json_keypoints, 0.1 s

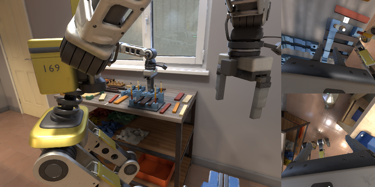R 398 -284 231, 0 0 -100, 0 -100 0, 110. L 344 328 96, -1 0 -100, -61 -79 0, 34. Base. Camera 86 -614 402, 19 93 -33, 98 -21 -4
{"right": {"points": [398.0, -284.1, 351.2, 398.0, -219.1, 231.2, 398.0, -349.1, 231.2]}, "left": {"points": [345.0, 328.0, 215.7, 327.6, 307.2, 95.8, 360.6, 349.7, 95.7]}, "base": [0.0, 0.0, 0.000]}

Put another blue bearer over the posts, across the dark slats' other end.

{"left": {"points": [344.7, 341.7, 228.7, 329.6, 323.0, 108.7, 354.6, 363.8, 108.7]}, "base": [-0.3, -0.1, 0.000]}
